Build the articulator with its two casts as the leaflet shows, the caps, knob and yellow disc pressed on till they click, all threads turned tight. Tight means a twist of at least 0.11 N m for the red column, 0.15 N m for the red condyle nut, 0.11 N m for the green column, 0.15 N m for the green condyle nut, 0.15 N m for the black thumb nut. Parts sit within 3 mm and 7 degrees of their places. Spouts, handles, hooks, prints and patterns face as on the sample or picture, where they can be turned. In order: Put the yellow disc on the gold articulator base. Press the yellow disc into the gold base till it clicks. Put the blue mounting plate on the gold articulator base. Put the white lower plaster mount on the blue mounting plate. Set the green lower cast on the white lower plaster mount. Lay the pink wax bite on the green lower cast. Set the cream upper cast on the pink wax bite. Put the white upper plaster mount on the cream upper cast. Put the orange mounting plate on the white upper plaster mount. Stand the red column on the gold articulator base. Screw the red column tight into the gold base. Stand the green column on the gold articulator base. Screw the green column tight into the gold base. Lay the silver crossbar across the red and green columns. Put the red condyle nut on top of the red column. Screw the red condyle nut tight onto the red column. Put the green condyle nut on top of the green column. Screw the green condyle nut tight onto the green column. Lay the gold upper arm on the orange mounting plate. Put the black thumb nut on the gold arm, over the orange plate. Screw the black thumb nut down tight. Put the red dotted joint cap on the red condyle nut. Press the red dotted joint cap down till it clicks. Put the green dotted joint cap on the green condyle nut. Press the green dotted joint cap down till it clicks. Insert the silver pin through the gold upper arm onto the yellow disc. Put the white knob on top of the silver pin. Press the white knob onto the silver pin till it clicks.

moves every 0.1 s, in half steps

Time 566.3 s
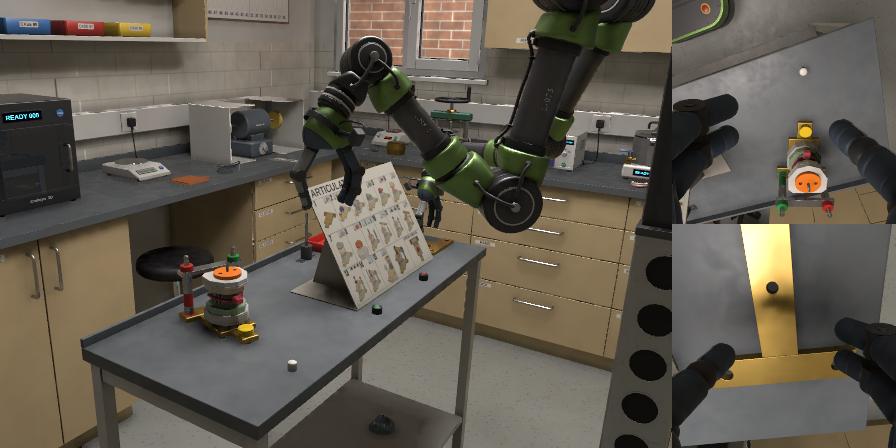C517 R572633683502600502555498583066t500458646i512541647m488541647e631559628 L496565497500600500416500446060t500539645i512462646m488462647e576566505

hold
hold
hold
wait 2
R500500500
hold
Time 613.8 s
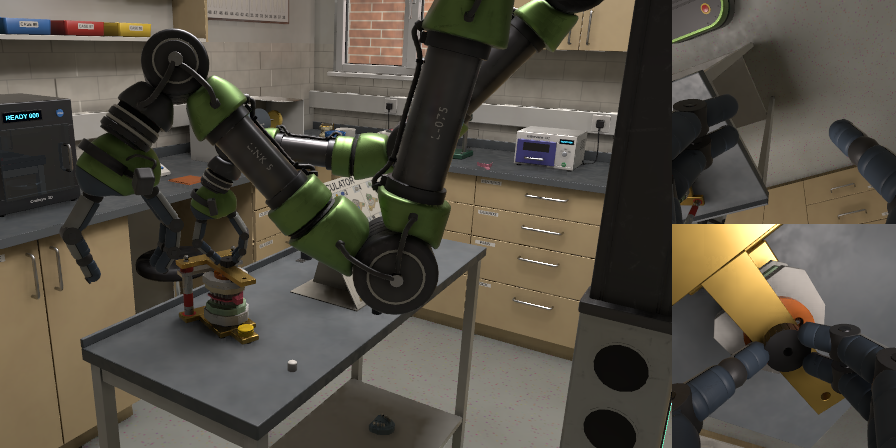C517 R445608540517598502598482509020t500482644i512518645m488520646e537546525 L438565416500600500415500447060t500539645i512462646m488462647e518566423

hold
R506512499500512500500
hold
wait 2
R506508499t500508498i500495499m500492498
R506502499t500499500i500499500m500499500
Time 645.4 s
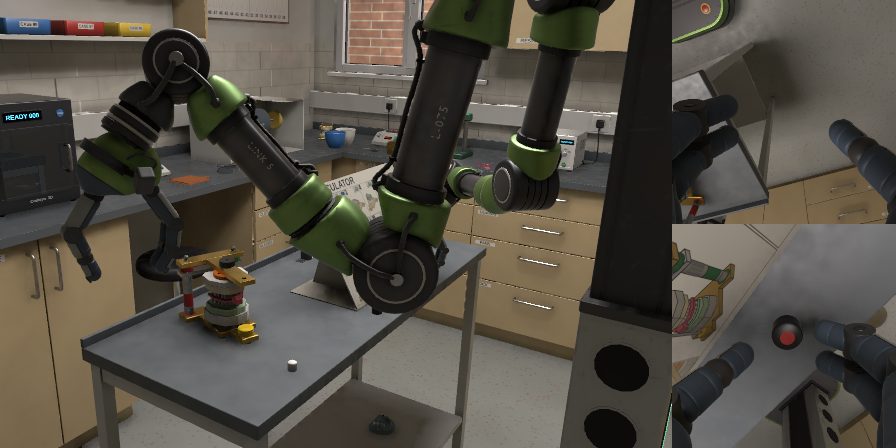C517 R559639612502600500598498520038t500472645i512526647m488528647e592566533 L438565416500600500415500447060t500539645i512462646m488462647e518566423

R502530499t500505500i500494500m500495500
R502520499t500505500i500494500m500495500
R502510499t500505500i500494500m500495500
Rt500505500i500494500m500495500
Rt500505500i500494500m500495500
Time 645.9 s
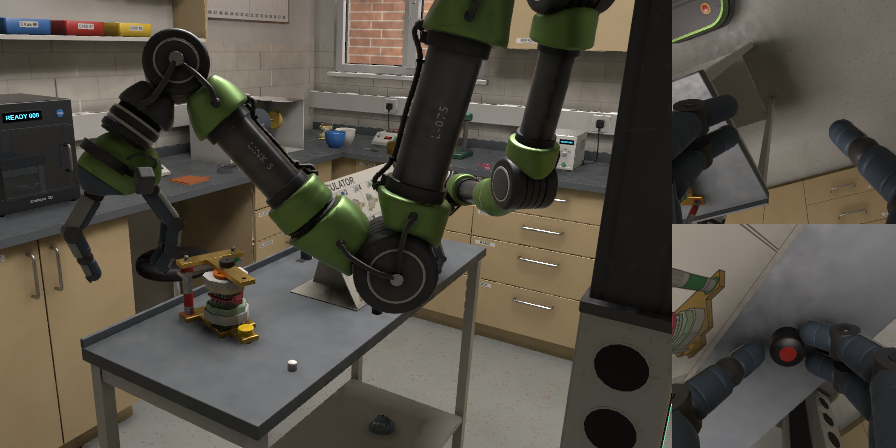C517 R559644612502600500598498520023t500479645i512518647m488521647e592565534 L438565416500600500415500447060t500539645i512462646m488462647e518566423

Rt500505500i500494500m500495500
Rt500505500i500494500m500495500
Rt500499500i500499499m500495500
Rt500502500i500497499m500499500
Rt500505498i500494498m500498499
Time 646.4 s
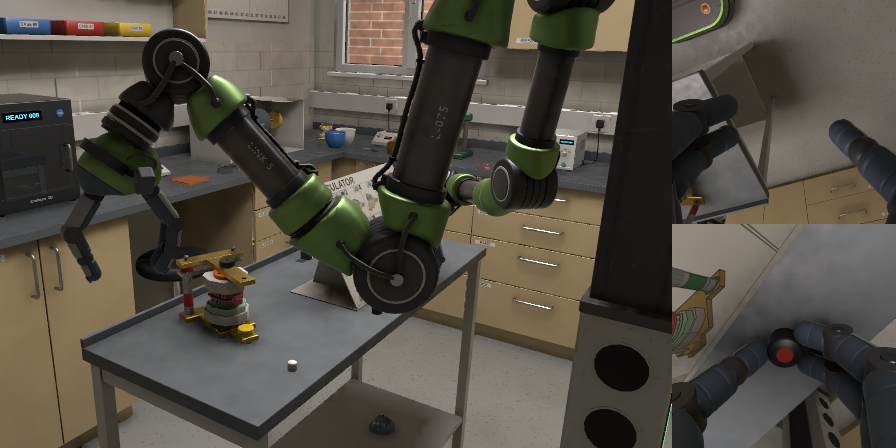C517 R559644612502600500598498520018t500481646i512515647m488516647e592565534 L438565416500600500415500447060t500539645i512462646m488462647e518566423

Rt500509497i500493498m500497498
Rt500507497i500494498
R502498499
R502494499i500494498m500496499
R498488496
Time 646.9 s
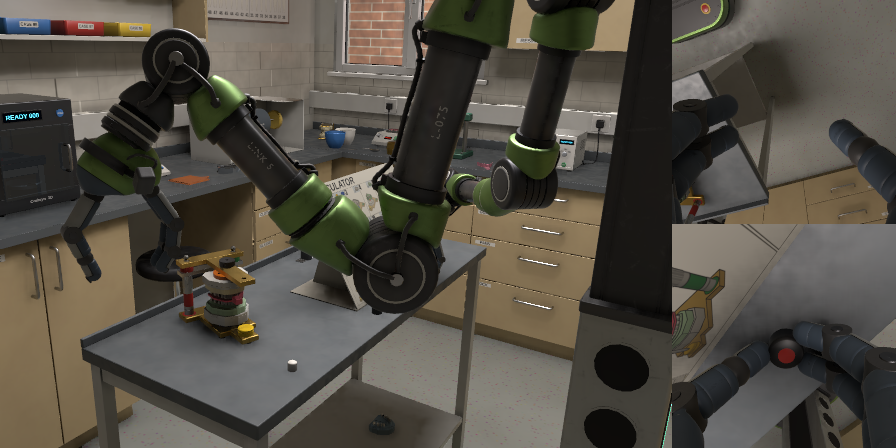C517 R559643612502600500598498520016t500483645i512515647m488516646e592565534 L438565416500600500415500447060t500539645i512462646m488462647e518566423

R493478490502498499500
R479466475502496499500
R458454454502494499500
R438448434502492499500
R425448421502490499500
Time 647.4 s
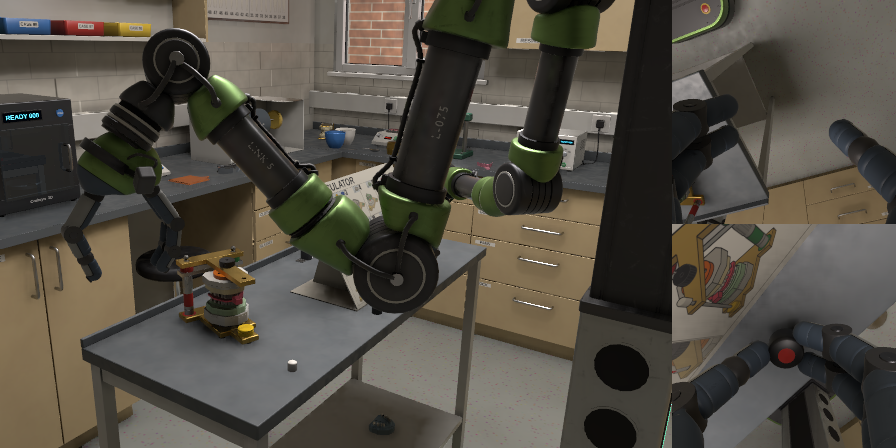C517 R554638608503600501598497522016t500483645i512515647m488516647e592567527 L438565416500600500415499447060t500539645i512462646m488462647e518566423

R417450413502488499500t500507498i500493497m500495498
R413452411502488499500i500492497
R413454411504488498500t500508498m500494498
R413456411504488498500
R413456411504488498500
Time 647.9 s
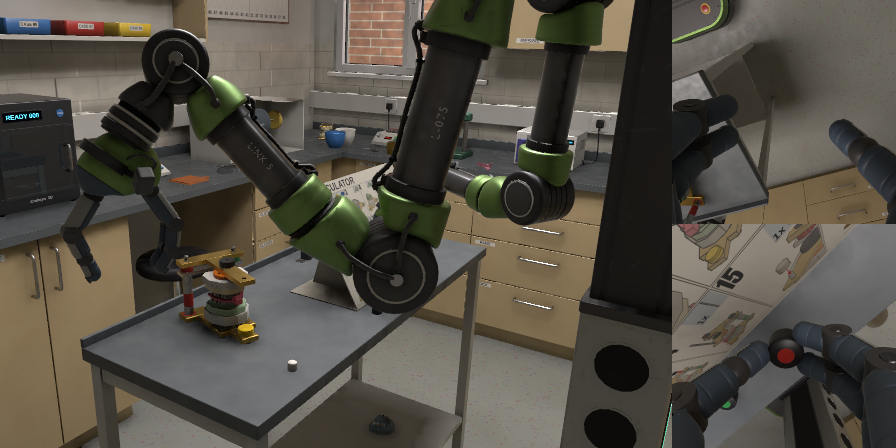C517 R536627589504600504595495530015t500483645i512514647m488516646e594568517 L438565416500600500415500447060t500539645i512462646m488462647e518566423

R411456411504488498500
R410458412505490497500
R408460413505490497500
R404462415505492497500
R401466418507492497500
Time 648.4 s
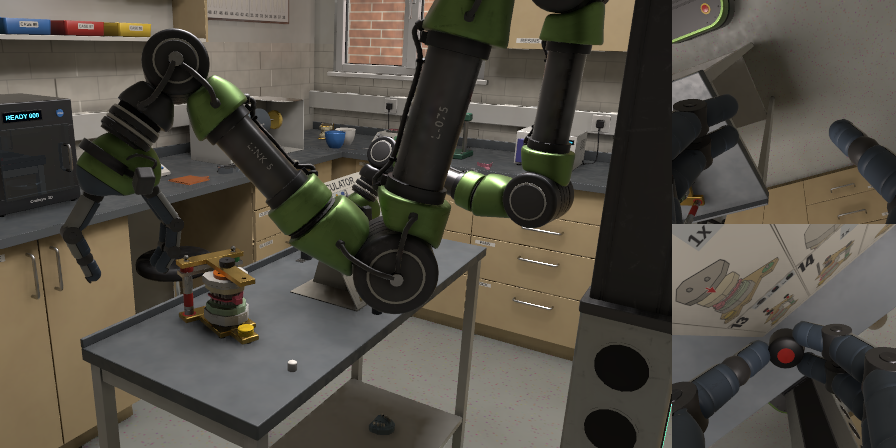C517 R514618569507599509592490538015t500483645i512514647m488516646e593568516 L438565416500600500415500447060t500539645i512462646m488462647e518566423

R404468424507494497500
R411472429507496497500
R428478441505496497500
R449484458505498497500
R470490474
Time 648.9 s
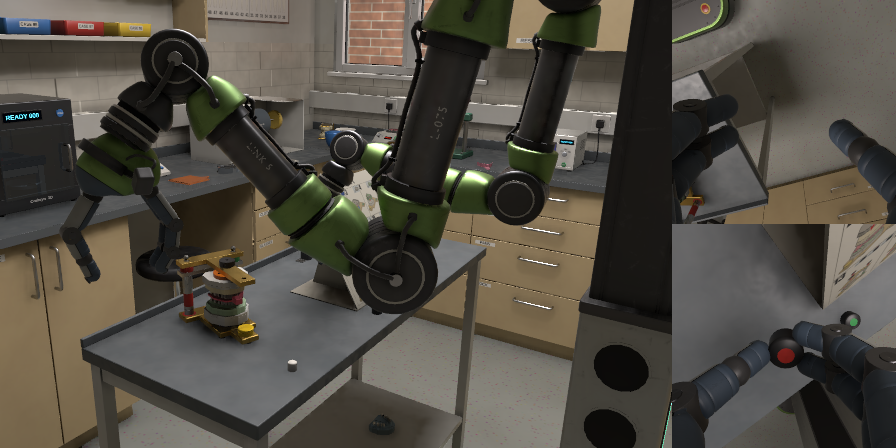C517 R497612555510598514590485540015t500483645i512514647m488516646e585567519 L438565416500600500415500447060t500539645i512462646m488462647e518566423

hold
hold
hold
hold
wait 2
R501498502
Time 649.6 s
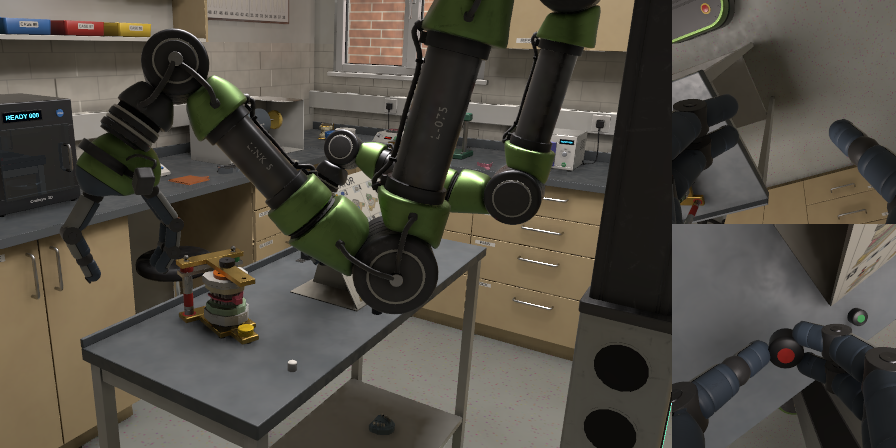C517 R495612554510598515590485540015t500483645i512514647m488516646e584567519 L438565416500600500415500447060t500539645i512462646m488462647e518566423

hold
R504498503
hold
hold
hold
B501500500
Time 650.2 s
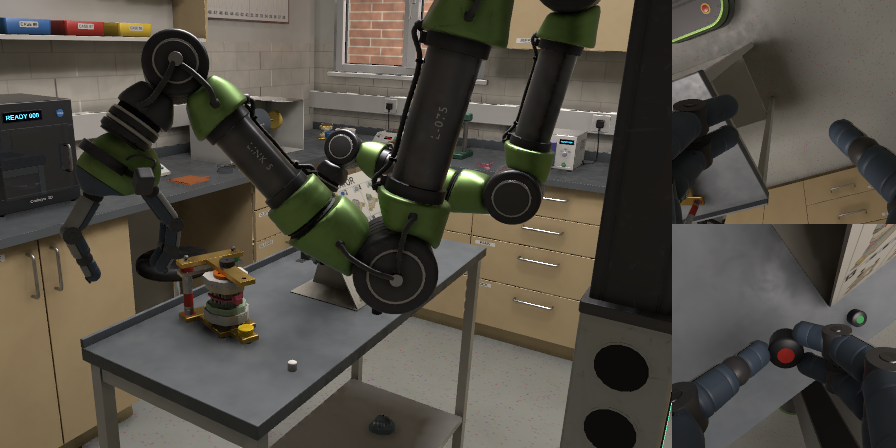C517 R495612554510598515590485540015t500483645i512514647m488516646e584567519 L438565416500600500415500447060t500539645i512462646m488462647e518566423

B508499500
B520498500
B529498500
B528498500
B518499500
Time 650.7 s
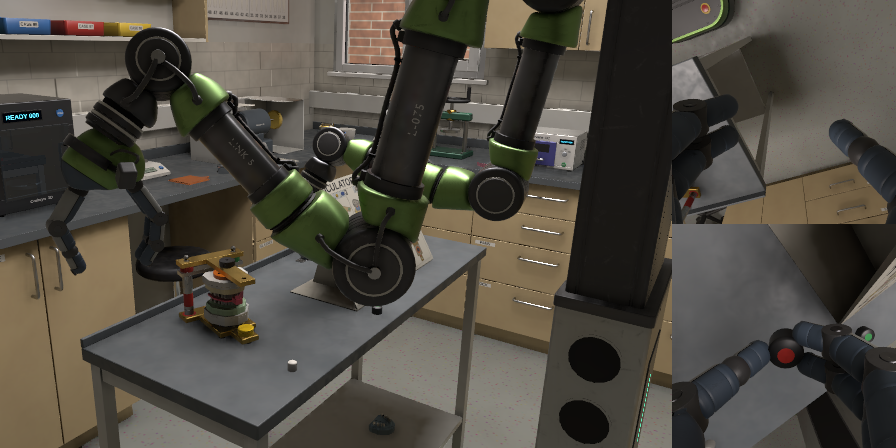C517 R487612561510598515590485540015t500483645i512514647m488516646e576567526 L430565422500600500415500447060t500539645i512462646m488462647e510566429

hold
R513492490500500500500
hold
R510494493
hold
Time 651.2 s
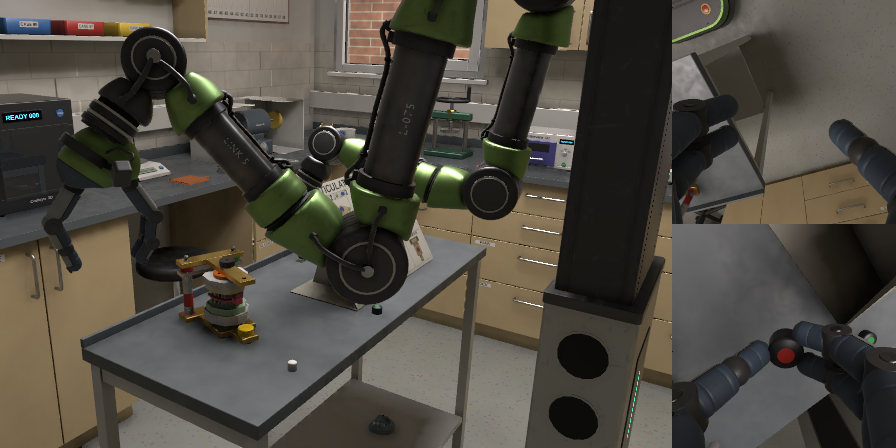C517 R487611560510598515590485540015t500483645i512514647m488516646e575567526 L430565421499600500416499446060t500539645i512462646m488462647e509566430

hold
hold
hold
hold
hold
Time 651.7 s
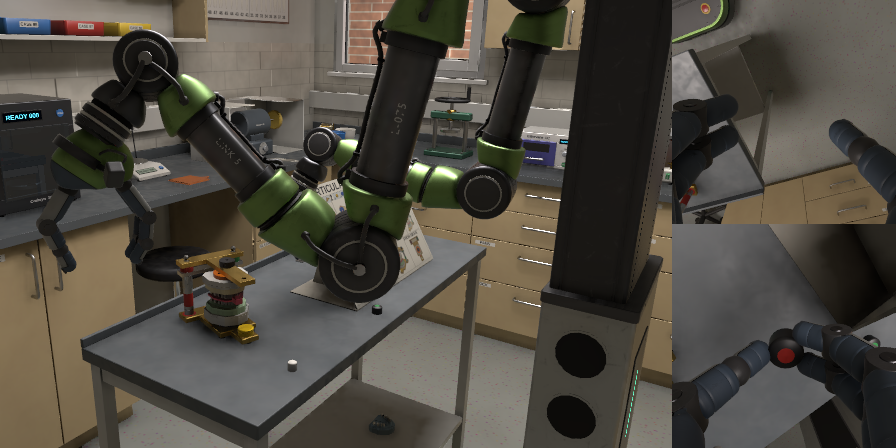C517 R485612562511598514590484540015t500483645i512514647m488516646e574567527 L428565424500600500415500447060t500539645i512462646m488462647e509566430

hold
hold
R487498500498502501500
R469494495496504502500
R442486485495508504500
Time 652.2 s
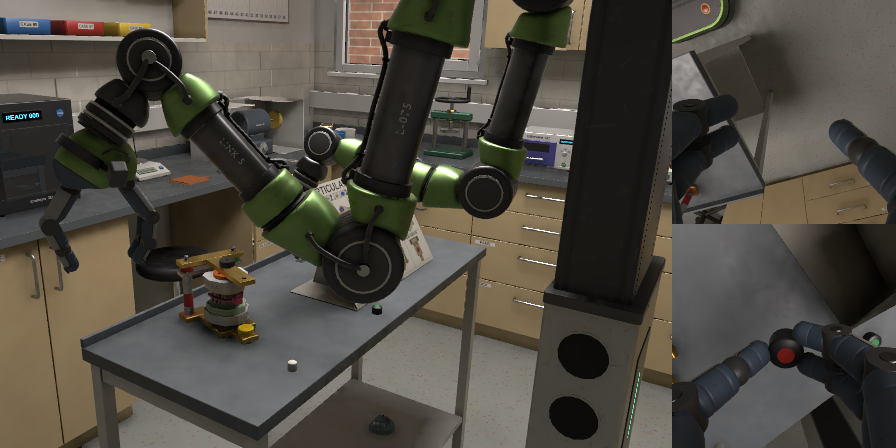C517 R483611561510598514591485539015t500483645i512514647m488516646e573566527 L428565423500600500415500447060t500539645i512462646m488462647e509566430

R421478478492512506500
R401474474493514508500
R391472470491516509500
R386472470493516508500
R384472471493516508500
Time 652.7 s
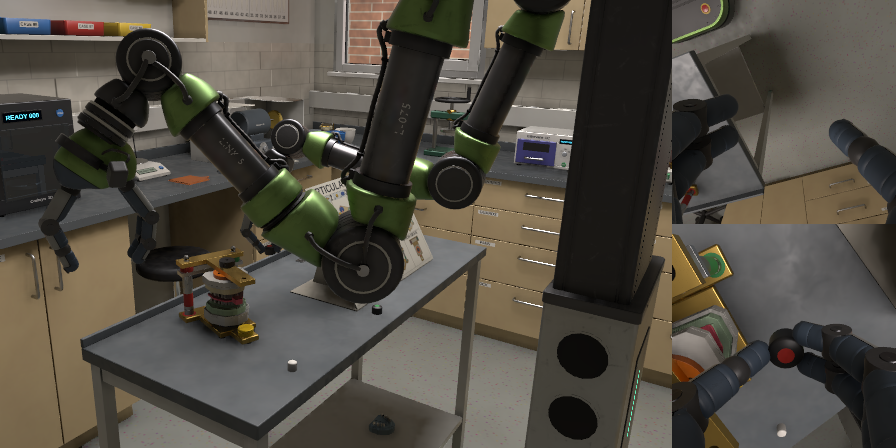C517 R463607556507599507595491531015t500483645i512514647m488516646e557562531 L428565423500600500415500447060t500539645i512462646m488462647e509566430

R384472471493516508500
R384472471494516507500
R385474468494516505500
R386476470495516504500
R396480472496516506500
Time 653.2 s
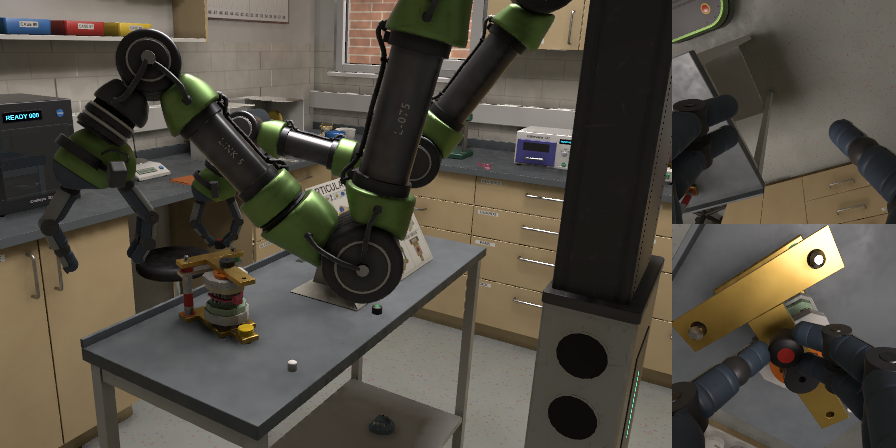C517 R437602549504600502598495519015t500483645i512514647m488516646e537552532 L428565423500600500415500447060t500539645i512462646m488462647e509566430

R407486476496514506500
R431492482498510505500
R455496488499506503500
R479498492
R492498497499502503500t500509497i500493498m500495499
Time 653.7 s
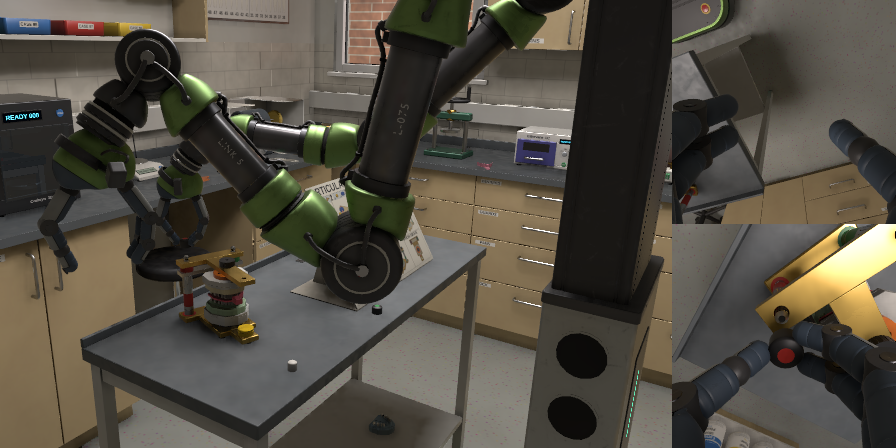C517 R422600545503600501599497513015t500483645i512514647m488516646e524543532 L428565423500600500415500447060t500539645i512462646m488462647e509566430

hold
hold
hold
R503504507t500506498i500494498m500496499
R504512514
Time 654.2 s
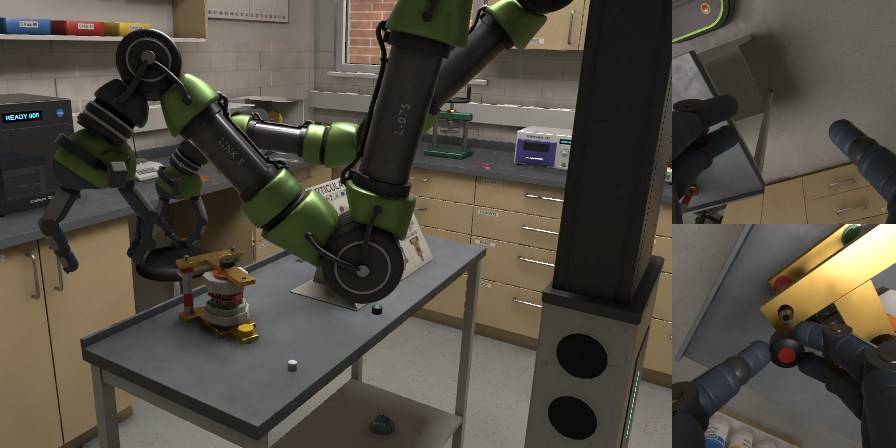C517 R422600545502600500599498512015t500483645i512515647m488516647e524543532 L428565423500600500415500447060t500539645i512462646m488462647e509566430

R504516518503500501500
R503518516
R504522509
R504526503
R503524501
